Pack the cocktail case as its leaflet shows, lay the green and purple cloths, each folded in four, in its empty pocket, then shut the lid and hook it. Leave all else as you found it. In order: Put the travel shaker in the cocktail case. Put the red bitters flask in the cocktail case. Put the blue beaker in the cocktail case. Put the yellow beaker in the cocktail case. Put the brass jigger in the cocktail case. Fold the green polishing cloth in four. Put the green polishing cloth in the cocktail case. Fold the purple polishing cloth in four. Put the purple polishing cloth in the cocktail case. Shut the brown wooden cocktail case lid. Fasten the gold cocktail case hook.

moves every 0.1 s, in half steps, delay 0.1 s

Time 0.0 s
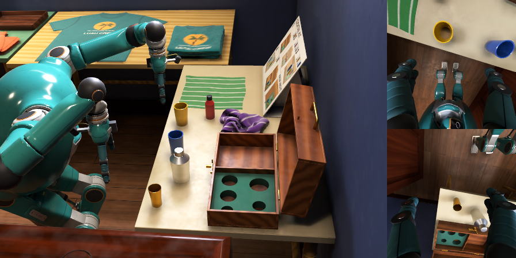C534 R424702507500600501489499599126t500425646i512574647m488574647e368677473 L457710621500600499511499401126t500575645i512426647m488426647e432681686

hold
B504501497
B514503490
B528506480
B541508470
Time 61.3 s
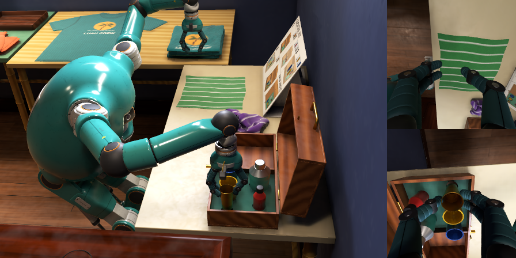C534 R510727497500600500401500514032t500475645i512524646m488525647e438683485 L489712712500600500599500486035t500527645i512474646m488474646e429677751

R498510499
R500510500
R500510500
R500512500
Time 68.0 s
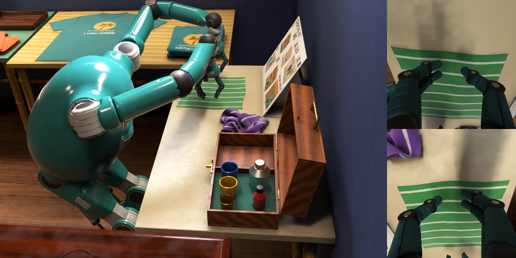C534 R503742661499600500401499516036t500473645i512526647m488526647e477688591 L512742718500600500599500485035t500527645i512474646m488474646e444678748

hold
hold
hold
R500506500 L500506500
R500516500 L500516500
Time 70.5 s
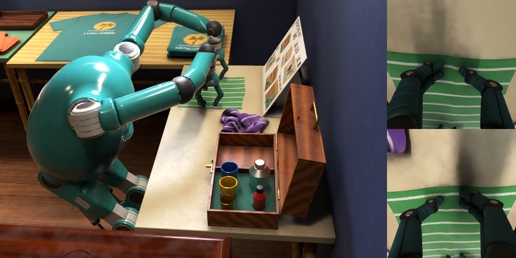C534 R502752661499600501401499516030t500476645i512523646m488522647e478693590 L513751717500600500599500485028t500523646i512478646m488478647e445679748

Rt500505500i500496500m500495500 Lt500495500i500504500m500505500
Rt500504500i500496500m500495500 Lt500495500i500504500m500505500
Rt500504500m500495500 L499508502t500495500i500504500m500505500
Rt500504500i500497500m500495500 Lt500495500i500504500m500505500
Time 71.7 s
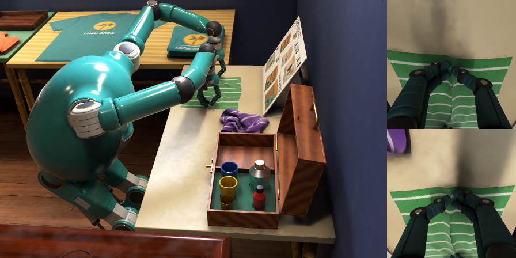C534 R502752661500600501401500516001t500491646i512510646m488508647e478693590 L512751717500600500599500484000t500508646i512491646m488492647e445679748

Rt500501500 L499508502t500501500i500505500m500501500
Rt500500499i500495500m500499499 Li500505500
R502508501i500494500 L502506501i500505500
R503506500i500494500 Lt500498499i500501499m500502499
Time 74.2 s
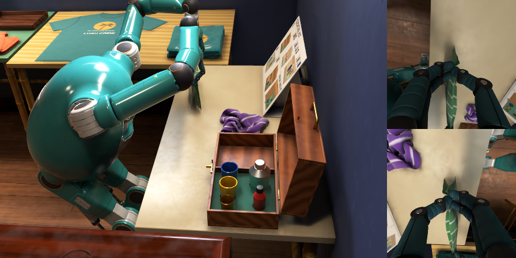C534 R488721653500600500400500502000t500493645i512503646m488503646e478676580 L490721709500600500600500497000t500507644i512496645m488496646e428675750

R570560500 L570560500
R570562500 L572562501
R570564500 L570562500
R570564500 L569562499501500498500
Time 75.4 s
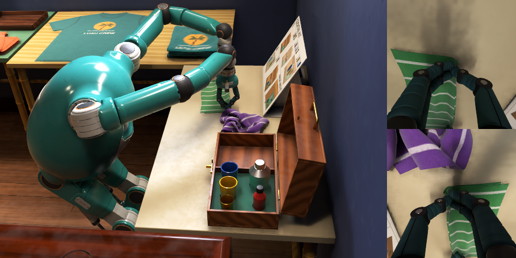C534 R521751652500600500400500502000t500493645i512504645m488503646e477693592 L523750708500600500600500498000t500507644i512496645m488496646e457682743

R500500500t500485502i500516502m500517502 Lt500515502i500484502m500484501
Rt500488502 Lt500513502i500487502
Rt500495500m500505500 Lt500505500i500495500m500494500
Ri500502500m500501500 Lt500501500i500499500m500499500
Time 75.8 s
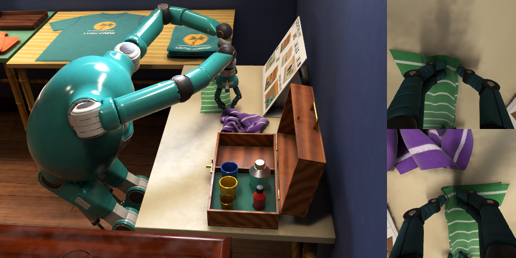C534 R521751652500600500400500502019t500481646i512517646m488517647e477693592 L523751708500600500600500498019t500519645i512483646m488483646e457682743

R500498500t500497500i500503500m500503500 L500498500t500504500i500496500m500496500
R497486500500502500500t500489500i500511500m500511500 L503488500500502500500t500511500i500489500m500489500
R494474501500506500500i500510500 L506474499500506500500t500510500m500490500
R486460502500512500500 L508460496500512500500i500493500
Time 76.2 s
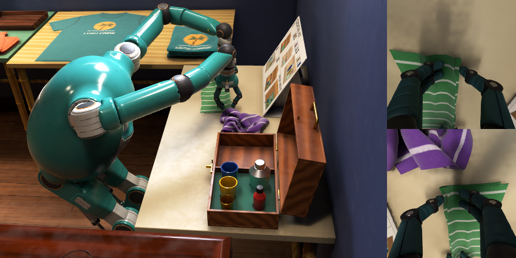C534 R521750652500600500400500502028t500477646i512522647m488522647e477692592 L523750708500600500600500497029t500524646i512478646m488478647e457682743

R478456507500518500500 L512456494500518500500
R468464512500526500500 L512466489500526500500
R460480516502530501500 L511480484499532502500
R457490519503532500500 L509490480497534500500e513496492
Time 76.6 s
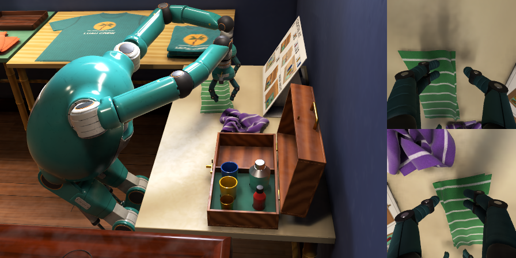C534 R518742653500600500401500513046t500468645i512531647m488531647e477688591 L525742707500600500599500487046t500532645i512470646m488469647e459681742

R460496523503534500500 L509494477497534500500e514494490
R460496526503536500500 L504496476500534500500
R462498527500536500500 L500498476499534502500
R465498526500536500500 L498500474499536502500
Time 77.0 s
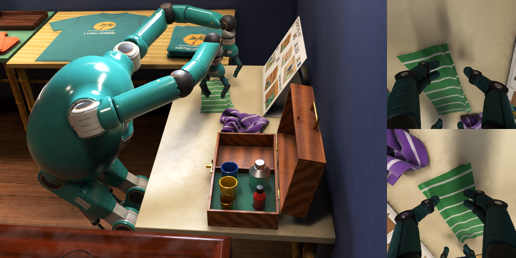C534 R509740658501600501407500537046t500468645i512531647m488531647e477686589 L527740702499600498593500462046t500532645i512470646m488469647e462681740

R467498526503536500500 L497498473497536500500
R470498525503534500500 L495498472497534500500
R472498527501534498500 L494498474499534502500
R476500527501534498500 L494500474499536502500
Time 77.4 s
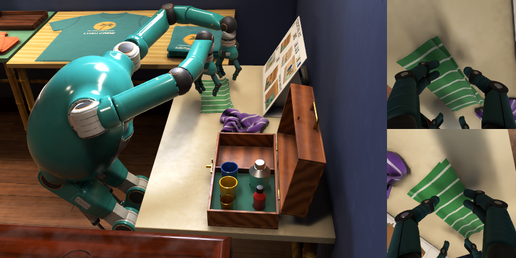C534 R502739664502600502420500560046t500468645i512531647m488531647e476685592 L526739697498600498580500439046t500532645i512470646m488469647e464681739

R480502525503536500500 L496502475499534502500
R484504523502536501500 L496504478499534502500
R487504522500534500500 L496504478499536502500
R490504522501534498500 L496504478499536502500
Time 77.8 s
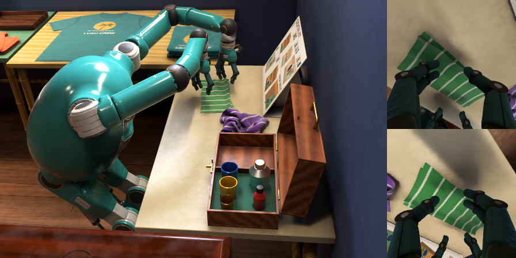C534 R496739670503600502441500581046t500468645i512531647m488531647e473685597 L524740691496600498559500419046t500532645i512470646m488469647e467682738

R491504523501536498500 L494504477499534502500
R494506523501536498500 L493506478499534502500
R495506521501534498500 L491506482499534502500
R496504519501534498500 L489504480499536502500
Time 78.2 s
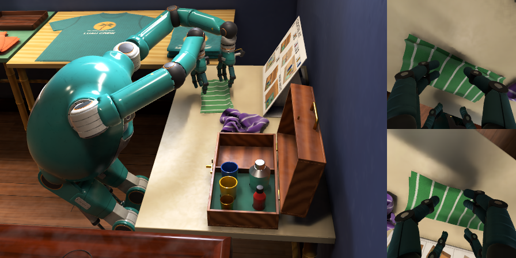C534 R495740675504600502464500593046t500468645i512531647m488531647e470685602 L523741686495600498536500407046t500532645i512470646m488469647e469683736

R496504519501534498500 L488504479499534502500
R497504518500534497500 L487504481499534502500e502494497
R500506514500532497500 L488504486500530500500
R499504512501524498500 L491502489500524500500
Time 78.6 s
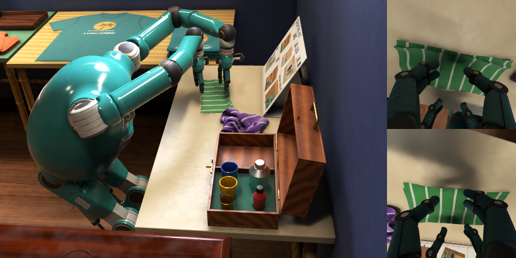C534 R494741678506600501486500599046t500468645i512531647m488531647e466686608 L521742682493600499514500401046t500532645i512470646m488469647e471683735

R501502508500514500500 L493502493499516502500
R499500504500506500500
hold
L500500500
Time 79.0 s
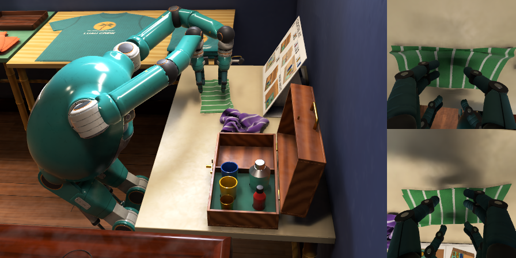C534 R494742681506600499501500600046t500468645i512531647m488531647e464686611 L519742680493600500498500400046t500532645i512470646m488469647e471682735

hold
R503502500 L500502500
R506510502 L503510500
R508522503 L505520496
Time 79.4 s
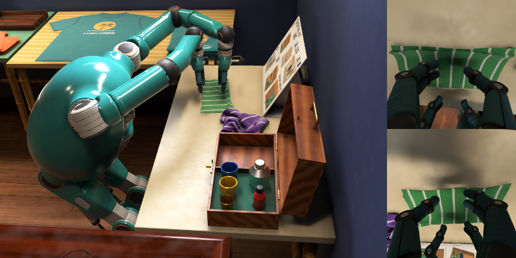C534 R494742681507600500501500600046t500468645i512531647m488531647e464686611 L519742680493600500498500400046t500532645i512470646m488469647e471683735

R514536505 L508530496
R518542505 L511538495503500500500
R517538504 L511534495
R511528505 L505526496
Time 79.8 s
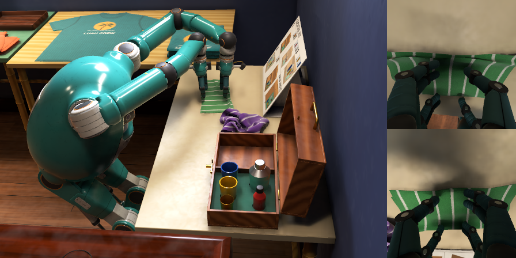C534 R497750681506600500501500600046t500468645i512531647m488531647e462691613 L521749679493600501498501400046t500532645i512470646m488469647e473685733

R505516503501502498500 L502516497
R502508501 L500510497
R503508500500500500500
R503506500i500502501 L500508500
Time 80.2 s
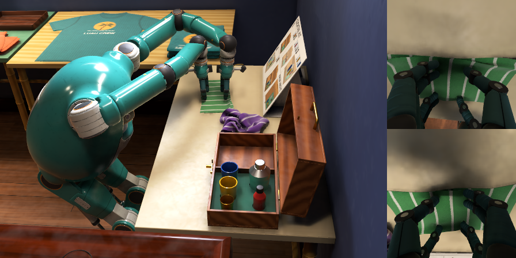C534 R498752682507600500502499600046t500468645i512530646m488531647e461693615 L521751679494600501498501400046t500531645i512468646m488469647e474686733

Li500501501
hold
Ri500503501
hold
Rt500501500
Lt500501501i500502501
R503504500t500504500i500498501m500496500 L500506500t500497501i500504501m500504500
Rt500505500i500496501m500495500 Lt500495500i500505500m500505500
Rt500505500m500495500 Lt500494500i500505500m500505500
Rt500505500i500495500m500495500 Lt500494500i500505500m500505500
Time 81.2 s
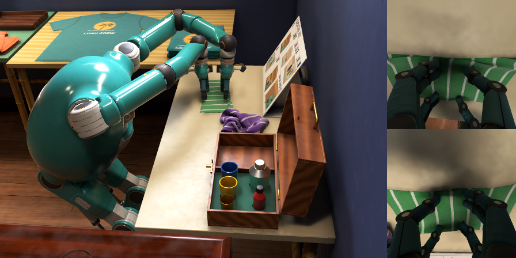C534 R498752682507600501502499600041t500471645i512529646m488528647e461693615 L521751679494600501498501400042t500530646i512470647m488472647e474686733

Rt500505500i500495500m500495500 L500506500t500495500i500505500m500505500
Rt500505500i500495500m500495500 Lt500494500m500505500
Rt500505500i500495500m500495500 Lt500494500i500504500m500505500
Rt500505500i500495500m500495500 Lt500494500i500504500m500505500
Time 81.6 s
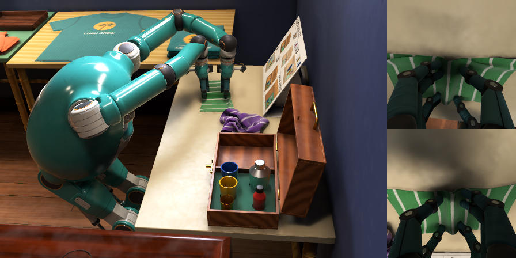C534 R499752682507600501502499600030t500476645i512525646m488522647e461693615 L521751679494600501498501400031t500523646i512474646m488478647e474686733

Rt500505500i500495500m500495500 Lt500494500i500504500m500505500
Rt500505500i500496500m500495500 Lt500494500i500504501m500505500
Rt500504500i500496500m500495500 Lt500495500i500504501m500505500
Rt500504500i500496500m500495500 Lt500495500i500504501m500505500
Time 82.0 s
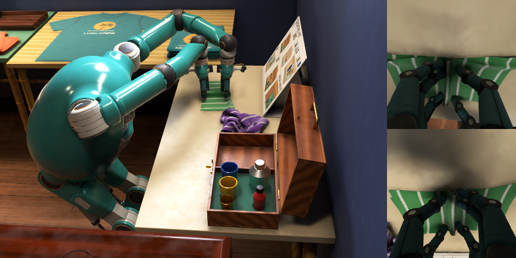C534 R499752682507600501502499600019t500482645i512520646m488517647e461693615 L521751679494600501498501400019t500516646i512477646m488483647e474686733

Rt500504500i500496501m500495500 Lt500495500i500505500m500505500
Rt500504500m500495500 Lt500495500i500505500m500505500
Rt500504501i500496501m500495500 Lt500494500i500505500m500506500
R500506500t500504500i500496500m500495500 Lt500494500m500506500
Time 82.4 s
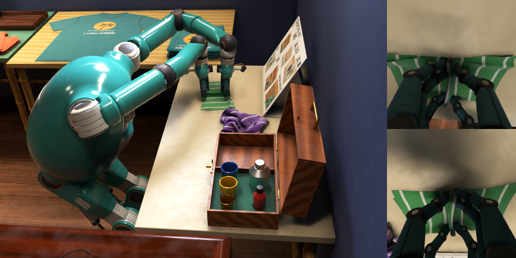C534 R499752682507600500502499600011t500486645i512516646m488512647e461693615 L521751679494600501498501400010t500511646i512481646m488488647e474686733

Rt500505500i500495500m500494500 Lt500494499i500504500m500506499
Rt500505500i500495500m500494500 Lt500499499i500505500m500502499
Rt500501500m500493499 Li500505500
R499506502i500495500m500493499 Li500505500
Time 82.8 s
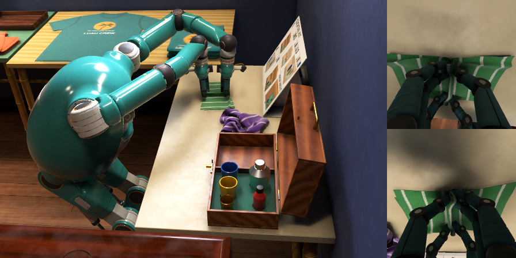C534 R499752682507600500502499600003t500490646i512512646m488507648e461693615 L521750679494600501498501400004t500508647i512485647m488490648e474686733

Ri500495500m500496498 L500506500i500505500
R498506499i500494500 Li500505500
Ri500494499 Lt500493497i500504498m500506498
Ri500498499 Lt500484492i500510495m500513494
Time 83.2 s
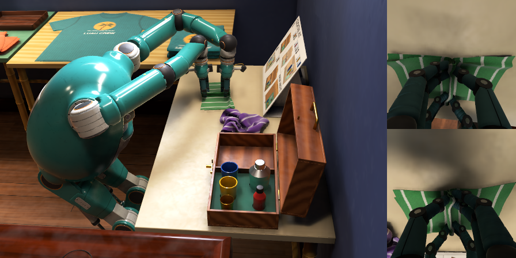C534 R499752682507600500502499600002t500488646i512508647m488506648e461693615 L521750679494600501498501400003t500509646i512489647m488490647e474686733

R500504500t500512495i500492497m500490496 Lt500476486i500516492m500519491
Rt500521490i500485493m500483492 Lt500475485i500517492m500520490
Rt500527485i500480490m500477488
R498506499
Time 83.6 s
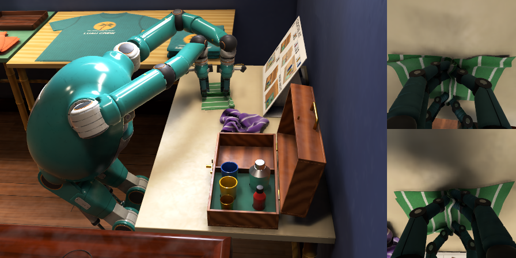C534 R499752682507600500502500600000t500490646i512506647m488505647e461693615 L521751679493600501498501400000t500506645i512491645m488491646e474686733

Rt500526485 L500506500
hold
hold
R498492499499502502500 L501494498
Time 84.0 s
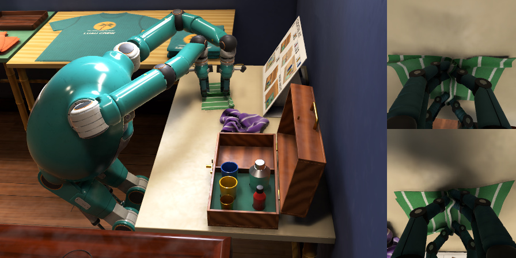C534 R499752682507600500502500600000t500490646i512506646m488505647e461693615 L521751679493600501498501400000t500506644i512491645m488492646e474686733

R498476496500504500500 L501478496499502502500
R497450491498504499500 L499452492499506502500
R496428485498504499500 L496430488499506502500
R494416474500500500500 L495418482499500502500
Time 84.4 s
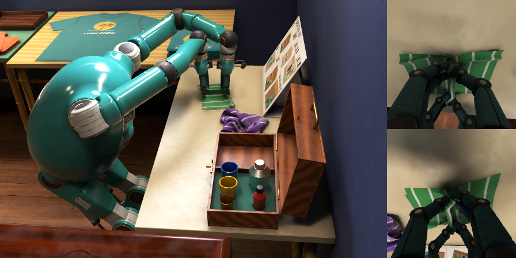C534 R499744680508600499504500600000t500490646i512505646m488505647e462689613 L521744678492600501495500400000t500505644i512491645m488492646e474685732

R493412461501492498500 L493414475499490502500
R493412447500480500500 L491414467499480502500
R492414438500472500500 L489414460499472502500e513468478
R490424430499468502500 L486422454499468502500
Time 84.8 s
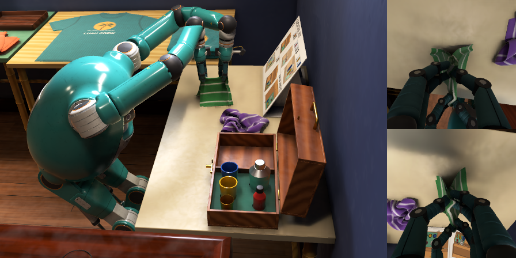C534 R497728673509600500498500600000t500490646i512505646m488505647e468678602 L519728673491600499502500400000t500505644i512491645m488492646e475680730

R489434422499468502500 L483432447500466500500
R489452414498466503500 L482452439500466503500
R488466409498464503500 L481466433499466504500
R489476404497464505500e519478403 L480474430498464503500
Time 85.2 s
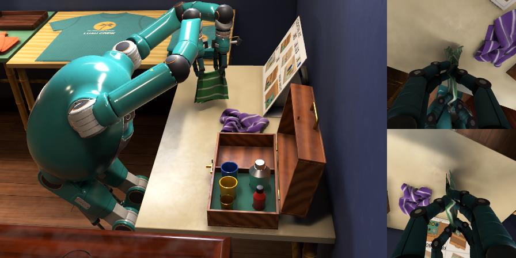C534 R494713654508600502470500595000t500490646i512505646m488505647e475669583 L515713660491599497530500404000t500505644i512491645m488492646e479674724

R489478404497466505500e510476405 L479478429498464503500t500478487
R489478404497464505500e504478407 L477480428498464503500
R489482404497464505500e498480408 L475480427498464503500e517476461
R490484403497464505500e494486411 L477482425498464503500
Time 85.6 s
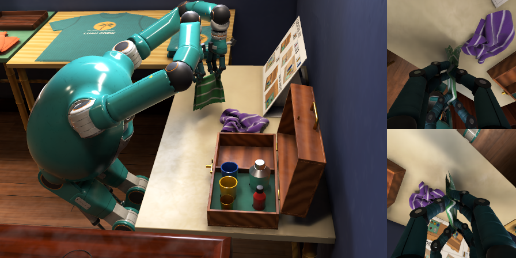C534 R492708634504600502446500584000t500491646i512504646m488505647e478665562 L510708645490599493554499416000t500505644i512491645m488492646e484671715

R490486403495464504500e493498415 L475486424496464502500
R491494404495464504500e488498416 L473496423496462502500
R491504404495464504500e481498411 L473504423496462502500
R493512402495464504500e480508413 L473512420496464502500
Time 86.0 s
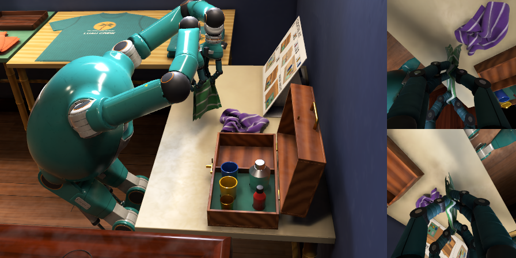C534 R490706616502600501428501569000t500491646i512504646m488505647e476663543 L504706630490599489572499431000t500505644i512491645m488492646e488667706

R493518402495466504500e481520416 L471518419498464503500
R491520404495466504500 L472520417496464502500
R493520405496464502500 L471520416496464502500
R495520406494464501500e457506421 L471522416497464500500
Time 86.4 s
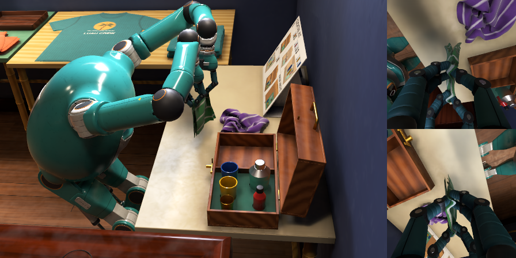C534 R488709595500600499412500548000t500491646i512504646m488505647e471667524 L498709613492598484588500452000t500505644i512491645m488492646e491664695

R495520406494464501500e451500427 L472520415496464499500
R498520411496468502500e455512432 L477522418496466499500
R508524415496472502500 L489526422496470499500
R525532425496480502500 L512532430497480500500
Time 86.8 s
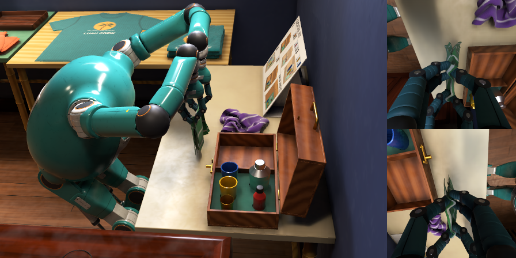C534 R486714573499600496402500521000t500491646i512504646m488505647e461669508 L491714593497598481598499479000t500505644i512491645m488492646e493662681

R542536436497488500500 L535538439497490500500
R554540447 L551542451
R561540457 L562544460498498499500
R567538471 L569540470
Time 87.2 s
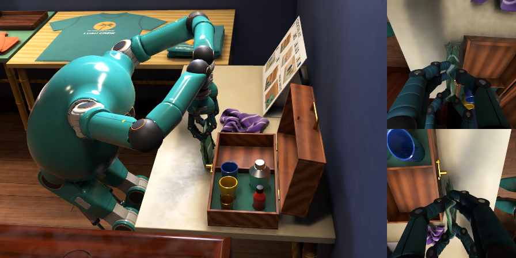C534 R496722559499600495401500513000t500491645i512504646m488505647e456675500 L498722580497598479599500487000t500505644i512491645m488492646e495666668

R571534481 L576536482
R575532487 L577536490
R576530489 L578534493
R575530491 L578532493
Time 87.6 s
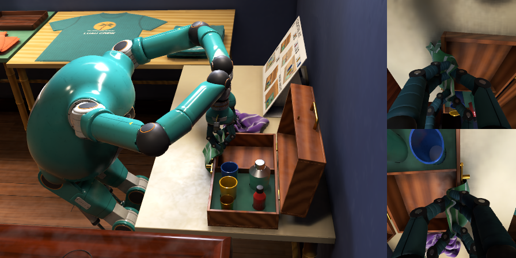C534 R509729555499600495401500513000t500491645i512504646m488505647e461681502 L512729576498598479599500487000t500505644i512491645m488492646e497673661

R573530493e530510533 L578532493
R573530493 L575534494
R571530493 L571534496
R563534493 L566536497
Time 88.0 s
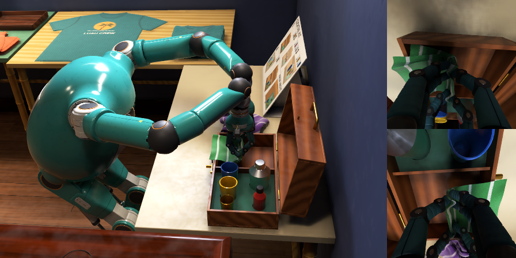C534 R527736553499600494401500513000t500491645i512504646m488505647e467684509 L529736573497598479599500487000t500505644i512491645m488492646e498680654

R553538493 L557538496501500498500
R545538495 L548540497
R537538496 L540538499
R527530497500500500500 L529532501
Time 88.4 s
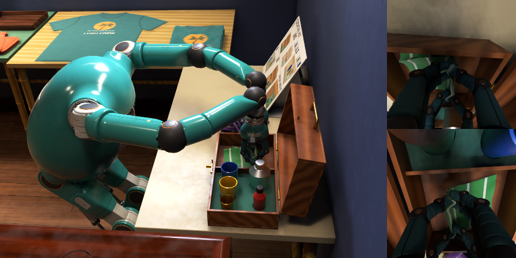C534 R538744552500600494401500513000t500491645i512504646m488505647e473688516 L540744572497598479599500487000t500505644i512491645m488492646e496687644

R517518497 L520520499
R508508499 L510510500
hold
hold
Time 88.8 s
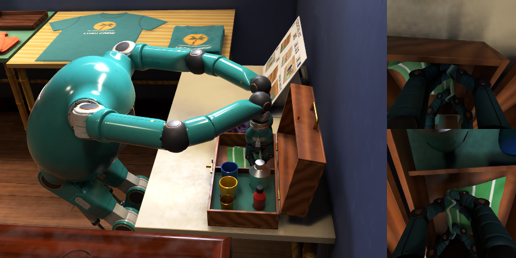C534 R541748551499600494401500513000t500491645i512504646m488505647e475691519 L543747571498598479599500487000t500505644i512491645m488492646e494691638

hold
hold
L500500500
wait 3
L500500500
hold
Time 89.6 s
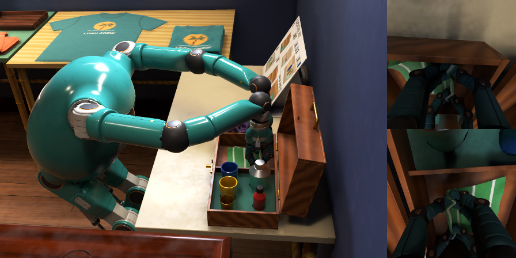C534 R541748551500600494401500513000t500491645i512504646m488505647e475691519 L543747571498598479599499487000t500505644i512491645m488492646e494691638

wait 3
Rt500521488i500487493m500482491 Lt500482489i500514494m500515493
Rt500508494i500499497m500496495 Lt500496496i500504498m500504497
Rt500494499i500511500m500510499 Lt500511500i500493501m500492500
Rt500489500i500514501m500514499 Lt500515502i500490502m500489501
Rt500487502i500514502m500514501 Lt500516502i500489501m500488501
Rt500493501i500508501m500508501 Lt500514502i500494501m500493501
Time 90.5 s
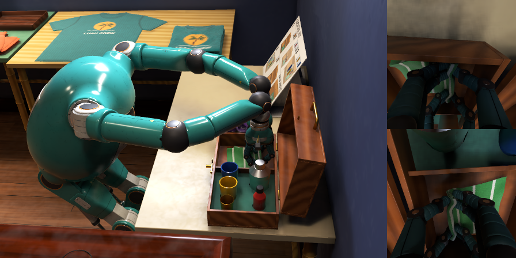C534 R540748551500600494401500513009t500486644i512512646m488512646e475691519 L543747571498598479599499487008t500511644i512486646m488487646e494691639

Ri500503500 Lt500510501i500498500m500498500
Rm500500501
R500492500t500501500i500499500m500499500 L503496502
R500480500m500499500 L504486505
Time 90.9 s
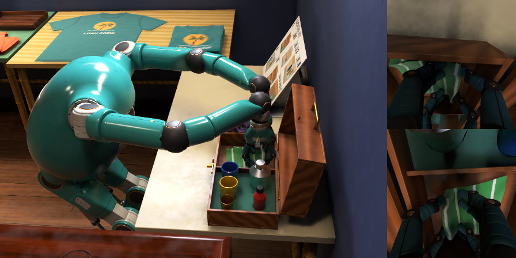C534 R540748551500600494401500513023t500479645i512520646m488520647e475691519 L543747571499598479599499487025t500523646i512481646m488481646e494691639

R500458500500502500500 L502462504499502502500t500501500
R497436500 L497438500t500499499i500501500m500501500
R493422500 L493424503t500492498i500505499m500505499
R490420500500502500500t500499500i500501500m500501500 L493420507500500503500t500499500i500497500m500497500
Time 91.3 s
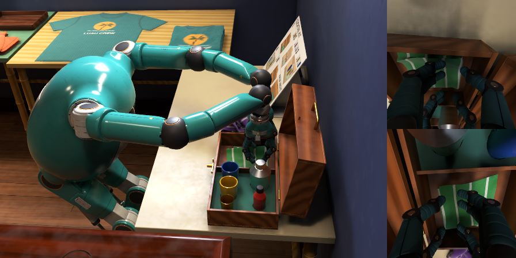C534 R541742551499600494401500514022t500480645i512519646m488519647e474687519 L544742572498598479599499487028t500525646i512481646m488481646e493687638

R484428509503506500500t500491500i500509500m500509500 L490428522499494504500t500508500i500488500m500488500
R476440520504512501500 L483442542497486508500t500510501
R466454532504516501500 L479456566494478508500
R459468542506518499500 L471470580493472510500
